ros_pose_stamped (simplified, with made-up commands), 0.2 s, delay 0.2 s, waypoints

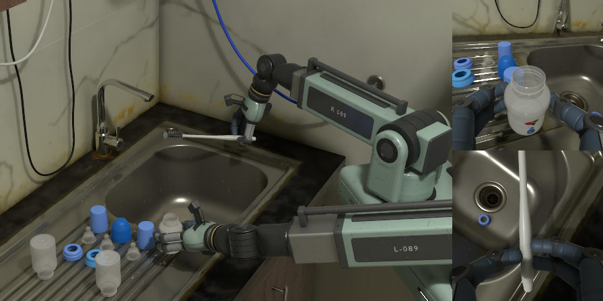R 291 -613 58, 25 -19 -95, -13 -98 16, 8, tips 0 -14 128, 12 11 131, -12 11 130. L 556 -279 41, 44 -80 -41, -88 -48 0, 45, tips 0 31 145, 12 -30 146, -12 -32 146. Camera 878 1050 1072, -27 -82 -51, -96 29 4
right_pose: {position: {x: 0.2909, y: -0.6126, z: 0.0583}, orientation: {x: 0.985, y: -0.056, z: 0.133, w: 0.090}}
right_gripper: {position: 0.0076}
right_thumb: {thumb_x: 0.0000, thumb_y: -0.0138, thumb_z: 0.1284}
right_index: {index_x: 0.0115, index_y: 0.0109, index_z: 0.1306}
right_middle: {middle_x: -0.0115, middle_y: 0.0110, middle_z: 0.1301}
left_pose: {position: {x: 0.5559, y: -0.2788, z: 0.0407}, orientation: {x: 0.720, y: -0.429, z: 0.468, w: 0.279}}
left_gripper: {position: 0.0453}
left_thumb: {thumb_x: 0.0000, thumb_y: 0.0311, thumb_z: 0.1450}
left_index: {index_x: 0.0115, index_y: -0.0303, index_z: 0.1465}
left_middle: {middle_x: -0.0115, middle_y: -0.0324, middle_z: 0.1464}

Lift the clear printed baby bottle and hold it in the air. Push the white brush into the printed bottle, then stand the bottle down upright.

right_pose: {position: {x: 0.3846, y: -0.5688, z: 0.1436}, orientation: {x: 0.905, y: 0.330, z: 0.216, w: 0.158}}
right_gripper: {position: 0.0000}
right_thumb: {thumb_x: 0.0000, thumb_y: -0.0030, thumb_z: 0.1215}
right_index: {index_x: 0.0115, index_y: 0.0002, index_z: 0.1247}
right_middle: {middle_x: -0.0115, middle_y: 0.0002, middle_z: 0.1245}
left_pose: {position: {x: 0.5607, y: -0.2715, z: 0.1074}, orientation: {x: 0.720, y: -0.429, z: 0.469, w: 0.279}}
left_gripper: {position: 0.0304}
left_thumb: {thumb_x: 0.0000, thumb_y: 0.0069, thumb_z: 0.1372}
left_index: {index_x: 0.0115, index_y: -0.0114, index_z: 0.1416}
left_middle: {middle_x: -0.0115, middle_y: -0.0125, middle_z: 0.1415}
